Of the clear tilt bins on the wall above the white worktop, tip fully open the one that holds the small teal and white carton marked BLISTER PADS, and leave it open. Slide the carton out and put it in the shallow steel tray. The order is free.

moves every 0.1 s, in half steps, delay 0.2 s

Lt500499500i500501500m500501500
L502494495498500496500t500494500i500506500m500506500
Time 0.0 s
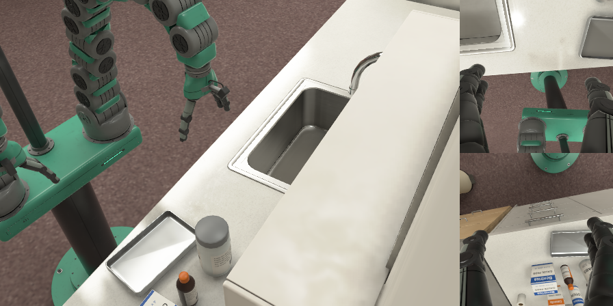C546 R376675396500600500565500576126t500425646i512574647m488574647e327592433 L473675454500600500435500424126t500575645i512426647m488426647e424599493

L506488484495498494500t500488500i500512500m500512500
L509478469490498489500t500488500i500512500m500512500
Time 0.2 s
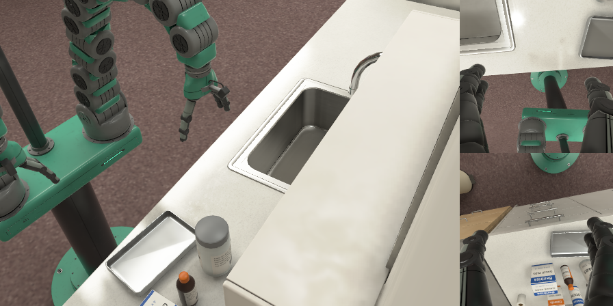C546 R376675396500600500565500576126t500425646i512574647m488574647e327592433 L473675453500600500435500424126t500574646i512427647m488427647e425599493

L513466454485498483500t500490500i500511500m500511500
L519456442481496478500t500493500i500511500m500511500
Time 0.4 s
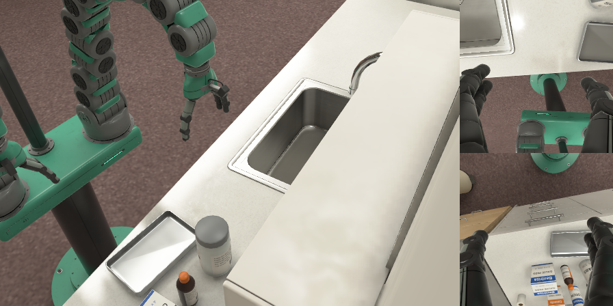C546 R376675396500600500565500576126t500425646i512574647m488574647e327592433 L474674451503600498436500423115t500567646i512435647m488435647e424598493

L520450432477494476500t500495500i500511500m500511500
L522448427473494473500t500495500i500511500m500511500
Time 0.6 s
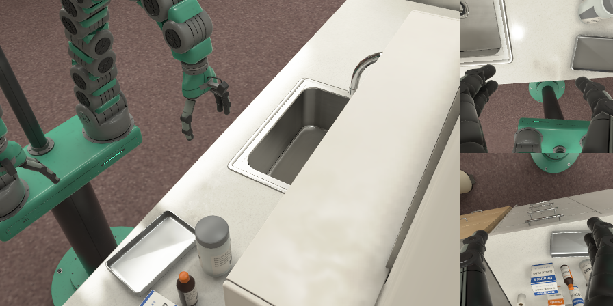C546 R376675396500600500565500576126t500425646i512574647m488574647e327592433 L476669445510599492437500423103t500561646i512441647m488441647e422598492

L521446425473496473500t500494500i500504500m500504500
L523446424473496471500t500493500i500504500m500504500
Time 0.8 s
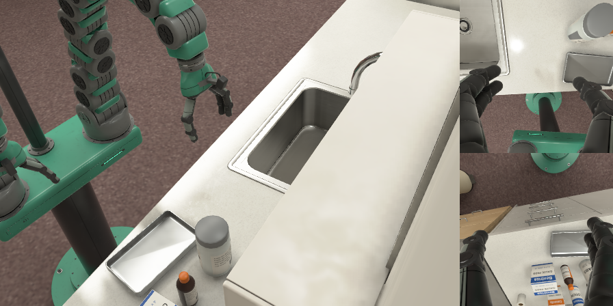C546 R376675396500600500565500576126t500425646i512574647m488574647e328592433 L479664437520597484438499421093t500558646i512448647m488448647e419597491

L523446424474494470500t500492500i500503500m500503500
L523446424474494470500t500499500i500504500m500504500
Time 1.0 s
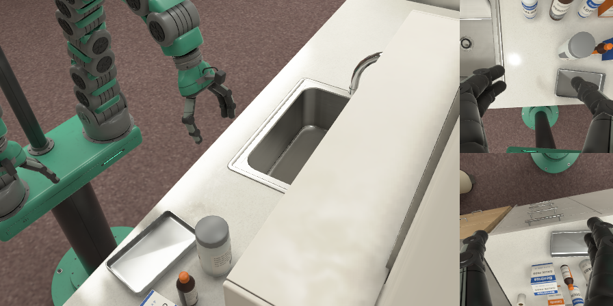C546 R376675396500600500565500576126t500425646i512574647m488574647e327592433 L482658429529592476439498420086t500554646i512451647m488451647e416596490

L522446422473496471500t500489500i500513499m500513499
L523448424473496471500t500499500i500501500m500501500
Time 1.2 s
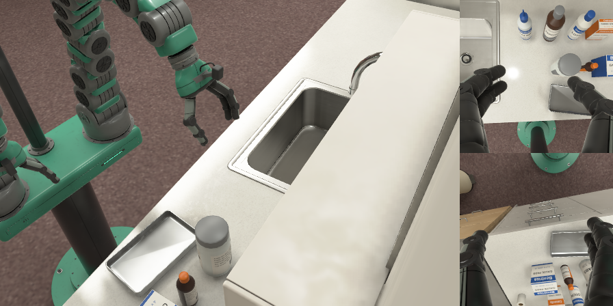C546 R376675396500600500565500576126t500425646i512574647m488574647e328592433 L485651420540586468441497419080t500550646i512453647m488453647e413596488

L523448424473494471500t500498500i500502500m500502500
L523446424473494471500t500501499i500495500m500495500
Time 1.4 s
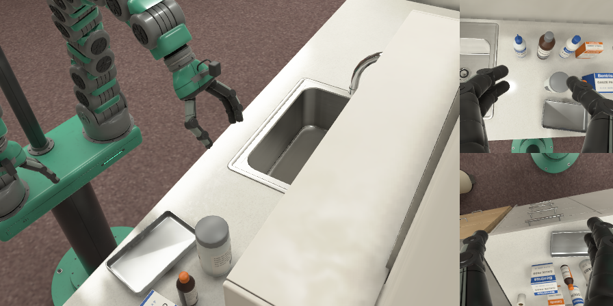C546 R376675396500600500565500576126t500425646i512574647m488574647e328592433 L487645412548578461442496419071t500547646i512459647m488459647e410597485

L523446424472496469500
L523448424472496469500
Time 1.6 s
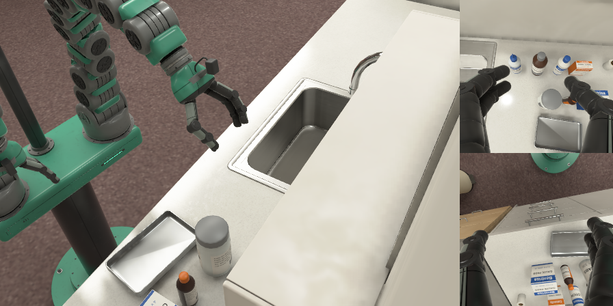C546 R376675396500600500565500576126t500425646i512574647m488574647e328592433 L490640403557569456444494418073t500547646i512457647m488457647e408598481

L525446423473494471500
L524444422473494471500
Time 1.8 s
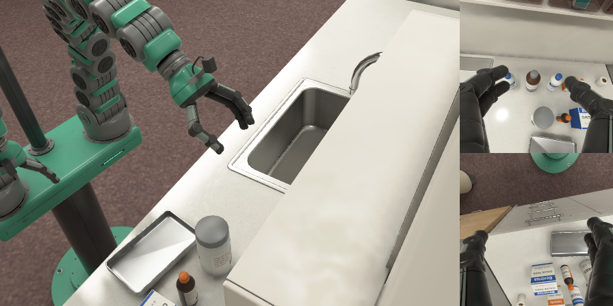C546 R376675396500600500565500576126t500425646i512574647m488574647e328592433 L493634395565558451444492417074t500546645i512456647m488456647e406600477

L527450423474496468500
L526452425474496470500
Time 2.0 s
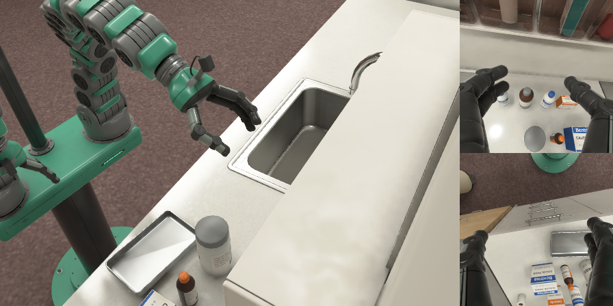C546 R376675396500600500565500576126t500425646i512574647m488574647e328592433 L496627386571547448445490417074t500546645i512455646m488455646e406603472

L523456429475496472500
L520460437477498476500
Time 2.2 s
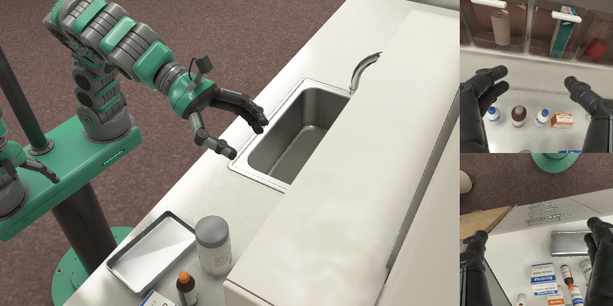C546 R376675396500600500565500576126t500425646i512574647m488574647e327592433 L499621378577534446446489417074t500546645i512455646m488455646e406608466

L516474450481500480500
L513482463486500485500
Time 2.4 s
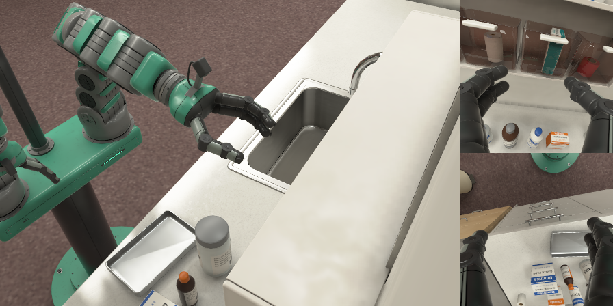C546 R376675396500600500565500576126t500425646i512574647m488574647e328592433 L501616371580523445447487416074t500546645i512455646m488455646e410614461

L508484471490500489500
L510490484492500493500
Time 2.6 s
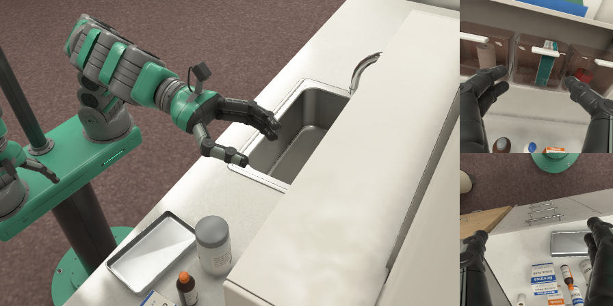C546 R376675396500600500565500576126t500425646i512574647m488574647e327592433 L503613366582514444446486417074t500546645i512455646m488455646e415620458

hold
hold
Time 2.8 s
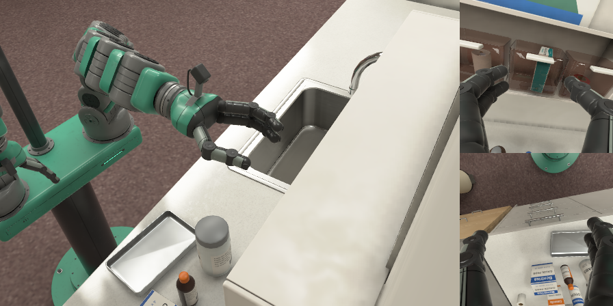C546 R376675396500600500565500576126t500425646i512574647m488574647e327592433 L504611363583511445446485417074t500546645i512455646m488455646e419624456

hold
L501500497
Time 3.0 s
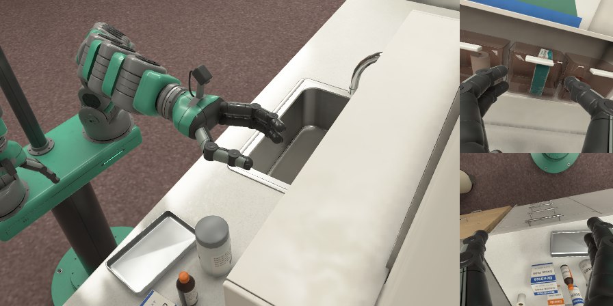C546 R376675396500600500565500576126t500425646i512574647m488574647e327592433 L504611363583509444446484417074t500546645i512455646m488455646e420625455

L513502485e523512487
L524504473500498500500e541524471
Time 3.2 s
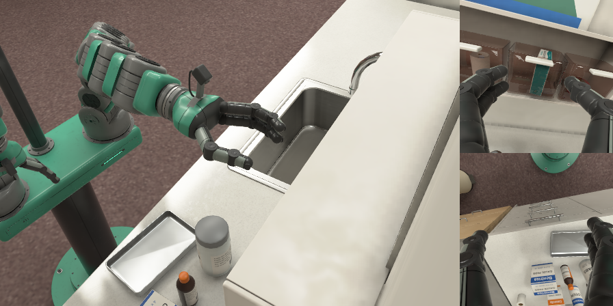C546 R376675396500600500565500576126t500425646i512574647m488574647e327592433 L504611363582509444446484418074t500546645i512455646m488455646e420625456

L533508466e551536459
L535508467500496500500e546540453
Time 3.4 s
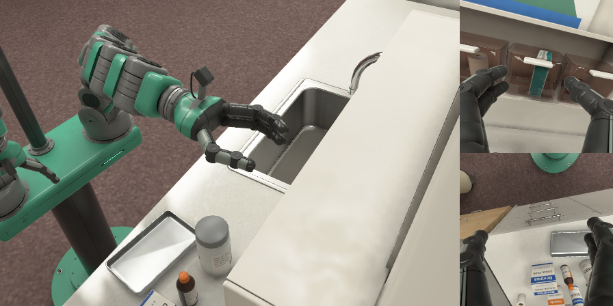C546 R376675395500600500565500576126t500425646i512574647m488574647e327592433 L506611360583509444446485417074t500546645i512455646m488455646e422626454

L538504468e541542447
L541508469e534542446
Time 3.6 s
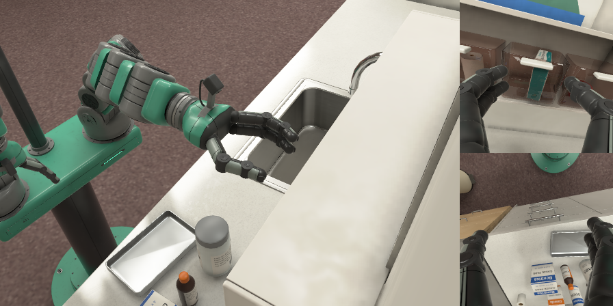C546 R376675396500600500565500576126t500425646i512574647m488574647e327592433 L509611357583509445447484417074t500546645i512455646m488455646e428629450

L537506475499498498500e521532452
L530506479t500498500i500502500m500502500e510526457
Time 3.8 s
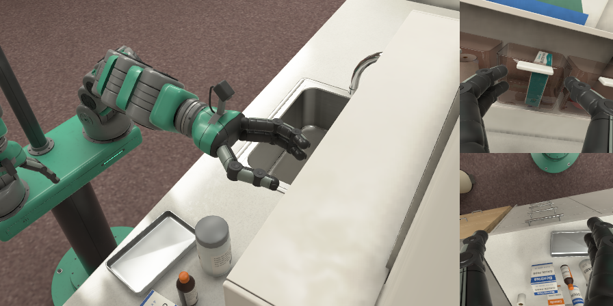C546 R376675396500600500565500576126t500425646i512574647m488574647e327592433 L514612353583510446447484416074t500546645i512455646m488455646e432634444

L520506486499498498500t500492500i500508500m500508500e505522469
L509500496t500487500i500512500m500512500
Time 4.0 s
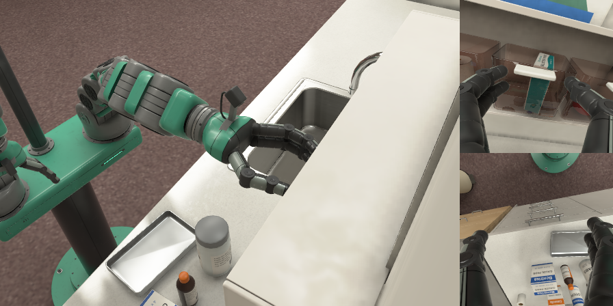C546 R376675396500600500565500576126t500425646i512574647m488574647e327592433 L517613351584510446448484416074t500546645i512455646m488455646e434637439

Lt500488500i500512500m500512500
Lt500488500i500512500m500512500
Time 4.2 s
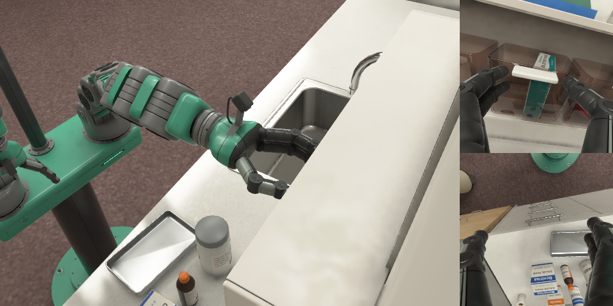C546 R376675396500600500565500576126t500425646i512574647m488574647e328592433 L519613350584509446448484416066t500542645i512459646m488459646e435639436

Lt500499500i500502500m500501500
Lt500493499i500507499m500502500
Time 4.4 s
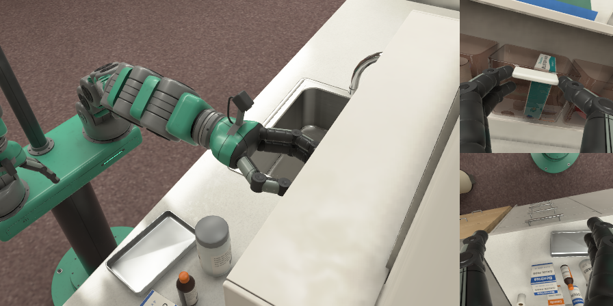C546 R376675396500600500565500576126t500425646i512574647m488574647e327592433 L519613349584509446448484416054t500536645i512463647m488466647e435639435

Lt500487497i500513498m500505499
L496500502t500484496i500515497m500509498
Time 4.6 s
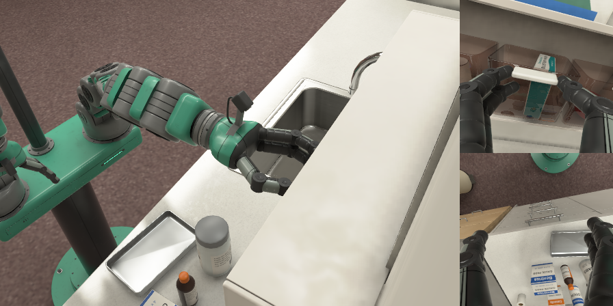C546 R376675396500600500565500576126t500425646i512574647m488574647e327592433 L519613349584509446448484416053t500536646i512463647m488469647e435639435

L490502507t500482496i500518497m500510498
L484504512m500508498
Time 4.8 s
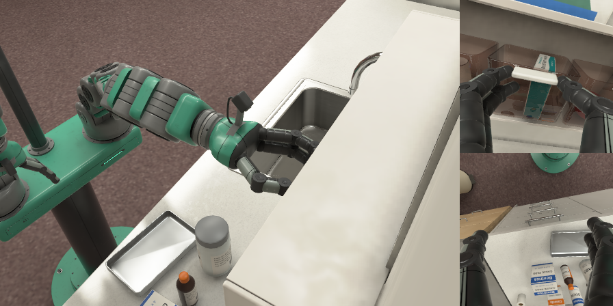C546 R376675395500600500565500576126t500425646i512574647m488574647e327592433 L519613349584509446448484416050t500534645i512463647m488471646e435639435

L478506515i500519496e498494532
L475508517
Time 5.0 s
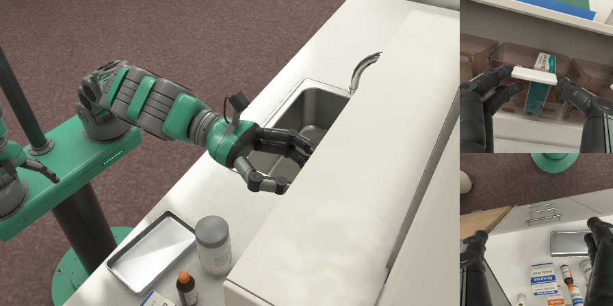C546 R376675396500600500565500576126t500425646i512574647m488574647e327592433 L517614350584508447448484416047t500533645i512463647m488477645e435640436

L474510519i500520496
L472514520
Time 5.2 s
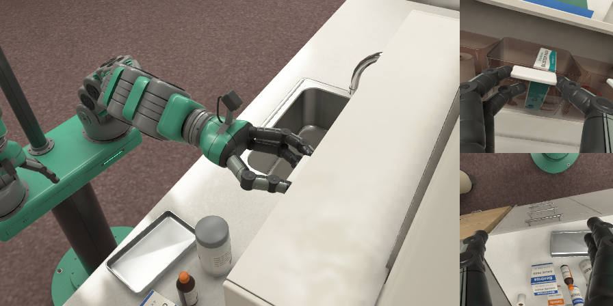C546 R376675395500600500565500576126t500425646i512574647m488574647e327592433 L515614352584508447448484416045t500533645i512462647m488480644e435639439

L474518519
L477518518
